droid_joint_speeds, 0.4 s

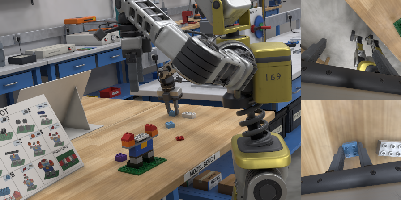R joints 72 72 -118 30 -63 59 -111, 288 -754 20, -8 -19 -98, -92 40 0, 30. L joints 127 69 -88 117 -59 115 -124, 311 290 380, 0 0 -100, 0 -100 0, 110. Torso joints 477. Base. Camera 144 1558 628, 10 -97 -23, -99 -9 -8

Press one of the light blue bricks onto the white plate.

[0.28, 0.15, -0.04, 0.25, -0.26, 0.07, 0.14, 0.81, 0.00, 0.00, 0.00, 0.00, 0.00, 0.00, 0.00, 0.00, 0.000, 0.000, 0.000, 0.000]
